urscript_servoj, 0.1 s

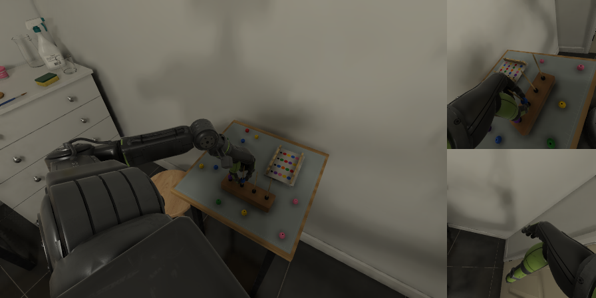R joints 92 60 -58 114 -105 97 -132, 465 -266 394, 0 0 -100, 100 0 0, 96, tips 15 -12 123, 21 106 124, 4 106 125, -13 107 122, -28 104 102. L joints -20 61 8 116 66 -53 5, 379 350 72, -5 -15 -99, -97 25 1, 5, tips 15 -32 124, 16 -60 125, 7 -44 66, -10 -41 59, -21 -41 53. Torso joints 444. Base. Head 51 46. Camera 72 64 635, 43 55 -72, 78 -62 0
servoj([1.6072, 1.0482, -1.0139, 1.9903, -1.8307, 1.6990, -2.2986]) # right
rq_move(0) # right
set_thumb([0.015, -0.012, 0.123]) # right
set_index([0.021, 0.106, 0.124]) # right
set_middle([0.004, 0.106, 0.125]) # right
set_ring([-0.013, 0.107, 0.122]) # right
set_little([-0.028, 0.104, 0.102]) # right
servoj([-0.3497, 1.0642, 0.1429, 2.0249, 1.1449, -0.9200, 0.0913]) # left
rq_move(241) # left
set_thumb([0.015, -0.032, 0.124]) # left
set_index([0.016, -0.060, 0.125]) # left
set_middle([0.007, -0.044, 0.066]) # left
set_ring([-0.010, -0.041, 0.059]) # left
set_little([-0.021, -0.041, 0.053]) # left
set_torso([0.444])
set_base([0.000, 0.000, 0.0000])
set_head([0.8975, 0.7972])

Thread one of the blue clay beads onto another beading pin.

servoj([-0.3423, 1.0508, 0.1209, 2.0111, 1.1295, -0.9066, 0.0830]) # left
rq_move(255) # left
set_thumb([0.016, -0.036, 0.123]) # left
set_index([0.017, -0.056, 0.124]) # left
set_base([0.000, 0.000, 0.0001])
set_head([0.8957, 0.7968])
